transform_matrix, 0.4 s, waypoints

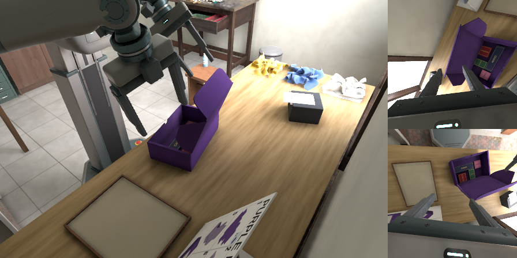R 633 -301 283, 3 24 -97, 30 92 24, 110. L 589 -61 294, 61 11 -78, -64 -51 -57, 65. Base. Camera 950 -649 617, -43 64 -63, 85 53 -4
right matrix: -0.953 0.301 0.026 0.633 0.298 0.924 0.239 -0.301 0.048 0.235 -0.971 0.283; gripper: 0.110
left matrix: 0.464 -0.640 0.613 0.589 -0.851 -0.514 0.107 -0.061 0.246 -0.572 -0.783 0.294; gripper: 0.065
base: 0.000 0.000 0.000

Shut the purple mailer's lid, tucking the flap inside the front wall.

right matrix: -0.958 0.273 0.084 0.646 0.284 0.885 0.370 -0.259 0.027 0.378 -0.925 0.277; gripper: 0.118
left matrix: 0.830 -0.380 0.407 0.602 -0.414 -0.910 -0.006 -0.024 0.373 -0.164 -0.913 0.295; gripper: 0.084
base: 0.000 0.000 -0.001
